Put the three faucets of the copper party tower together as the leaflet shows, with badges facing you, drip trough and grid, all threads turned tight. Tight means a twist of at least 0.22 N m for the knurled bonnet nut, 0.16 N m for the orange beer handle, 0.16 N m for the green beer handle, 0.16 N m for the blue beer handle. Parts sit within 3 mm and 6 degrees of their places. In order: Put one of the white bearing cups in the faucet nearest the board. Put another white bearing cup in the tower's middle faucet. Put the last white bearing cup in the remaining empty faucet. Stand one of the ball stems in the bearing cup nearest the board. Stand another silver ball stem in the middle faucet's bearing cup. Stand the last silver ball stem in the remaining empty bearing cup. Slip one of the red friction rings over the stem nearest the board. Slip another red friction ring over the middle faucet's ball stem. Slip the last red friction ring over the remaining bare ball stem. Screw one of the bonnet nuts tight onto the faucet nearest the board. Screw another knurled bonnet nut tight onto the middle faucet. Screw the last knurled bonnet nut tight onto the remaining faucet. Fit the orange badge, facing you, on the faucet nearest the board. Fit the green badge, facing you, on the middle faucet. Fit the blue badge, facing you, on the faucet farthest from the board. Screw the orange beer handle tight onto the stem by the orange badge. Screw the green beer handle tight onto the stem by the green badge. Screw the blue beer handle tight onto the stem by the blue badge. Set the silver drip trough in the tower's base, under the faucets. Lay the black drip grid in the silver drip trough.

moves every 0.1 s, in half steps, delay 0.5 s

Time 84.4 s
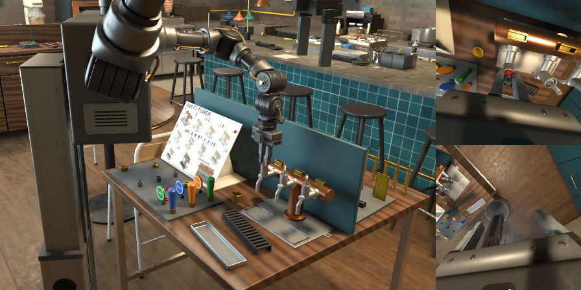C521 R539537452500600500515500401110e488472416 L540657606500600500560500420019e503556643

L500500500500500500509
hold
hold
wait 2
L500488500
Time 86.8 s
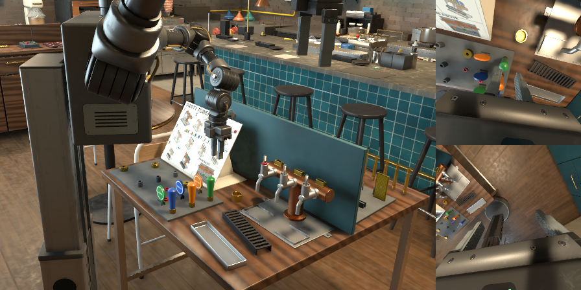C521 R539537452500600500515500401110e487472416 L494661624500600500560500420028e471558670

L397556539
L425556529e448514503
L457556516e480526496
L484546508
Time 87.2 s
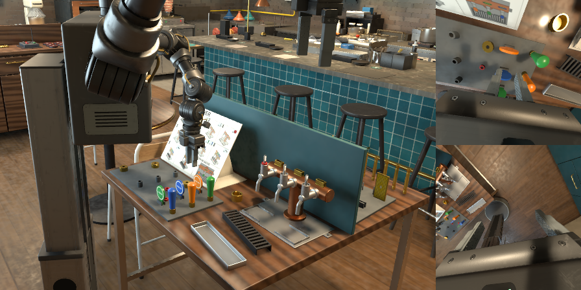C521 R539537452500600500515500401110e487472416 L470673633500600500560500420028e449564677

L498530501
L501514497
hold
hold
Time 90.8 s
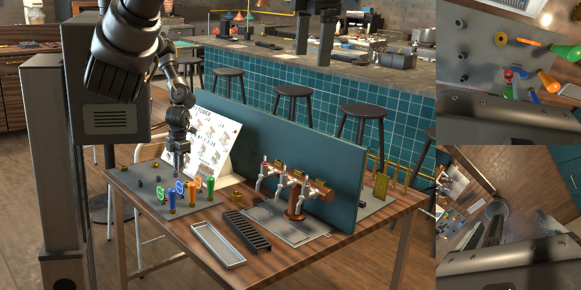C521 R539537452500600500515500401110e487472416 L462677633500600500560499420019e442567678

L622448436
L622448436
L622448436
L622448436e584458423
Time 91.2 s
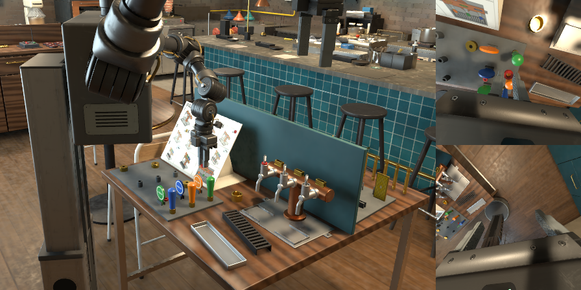C521 R540537452500600500515500401110e487472416 L487667621500600500560500420019e467567670

L620450437e583444413
L619450439501500497500e575448409
L613452441e563460411
Re500504500 L599460448e551460418
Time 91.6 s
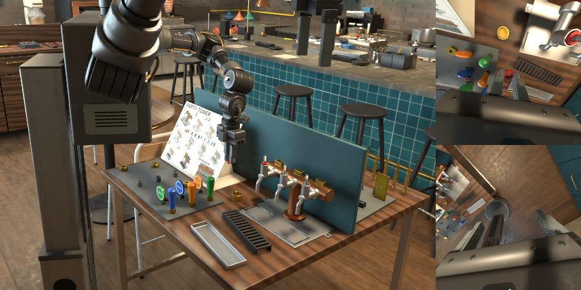C521 R540537452500600500515500401110e487472416 L512657608500600500560500420019e489561658

L581468458e540462425
L554490473e529482448
L535512484
L515524495
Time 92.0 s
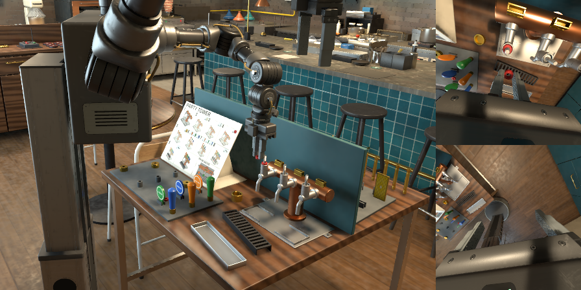C521 R539537452500600500515500401110e488472416 L536646596500600500560500420019e505552641

L504522499
L500516500
L498512501
hold
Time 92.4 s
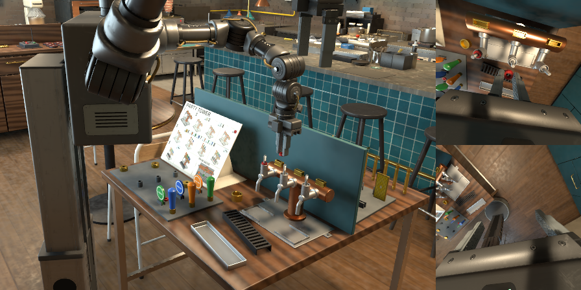C521 R540537451500600500515500401110e488472416 L553640587500600500560500420019e514546626

L498504501
hold
hold
hold
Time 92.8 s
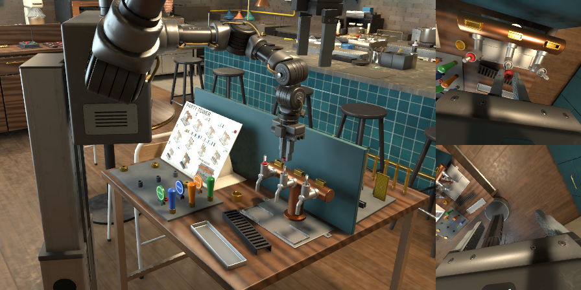C521 R540537452500600500515500401110e488472416 L555644586500600500560500420019e515549623

L500504500
L500510500
L500514500
L500512500
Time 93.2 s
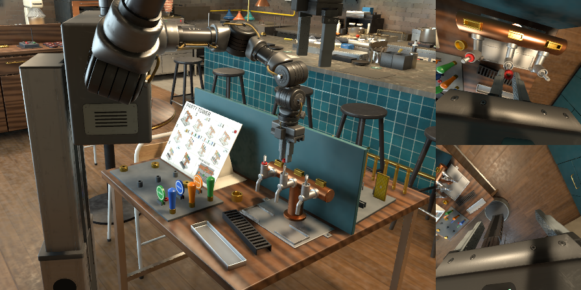C521 R539537452500600500515500401110e488472416 L555646586500600500560500420019e515549623

L500510500
L500510500
hold
hold
L500500500
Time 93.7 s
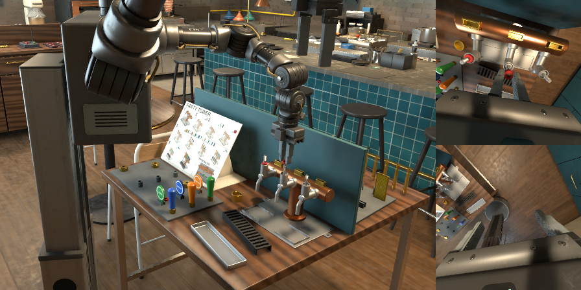C521 R539537452500600500515500401110e488472416 L555647586500600500560500420019e515551623

hold
hold
L500512500
L500522500
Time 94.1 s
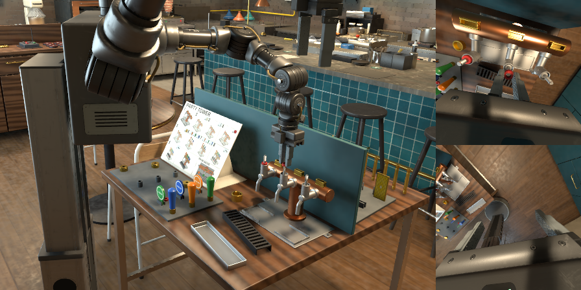C521 R540537452500600500515500401110e488472416 L555649586500600500560500420019e515552622

L498530501
L500528500
L500524500
L500514500
L500508500
L500508500
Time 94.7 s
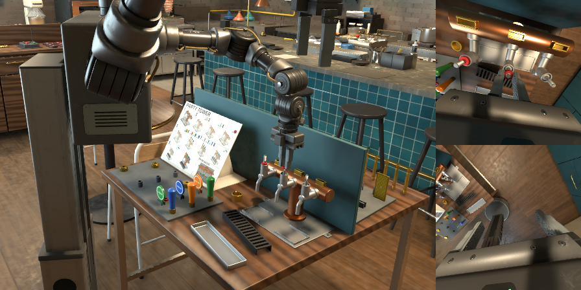C521 R539537452500600500515500401110e488472416 L555651586500600500560500420019e515553622

hold
hold
hold
L498500501500500500510
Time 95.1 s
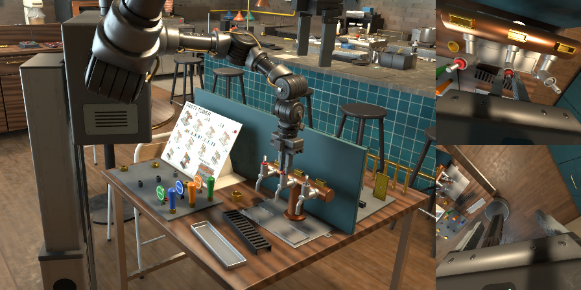C521 R540537452500600500515500401110e488472416 L555656586500600500560500420019e515557621

L498500501500500500509
hold
hold
L500496500
L500478500
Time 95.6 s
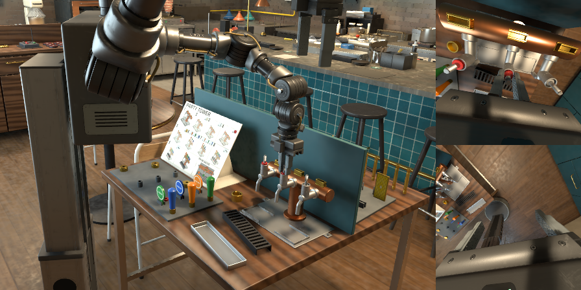C521 R540537452500600500515500401110e488472416 L555657586500600500560500420019e515557621

L498460501
L494450502
L485454505
L461472511
L435492520
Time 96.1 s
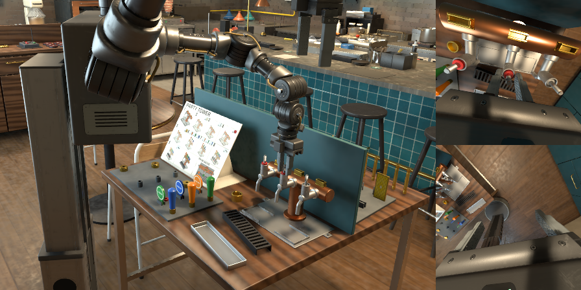C521 R540537452500600500515500401110e488472416 L555657586500600500560500420028e515557621

L405504532e463496572
L386506538e453496581
L371508543e449502580
L367514543e444512578
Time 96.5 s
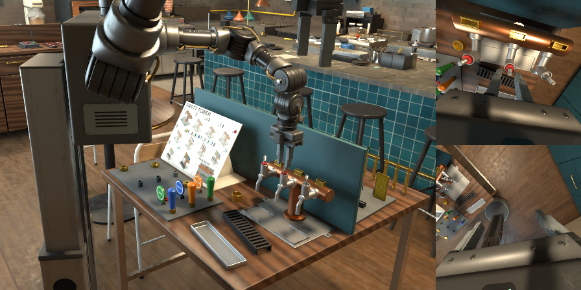C521 R540537452500600500515500401110e488472416 L554649586501600501560500420028e514552624

L365522543e441518575
L366534541
L370546539
L372554541
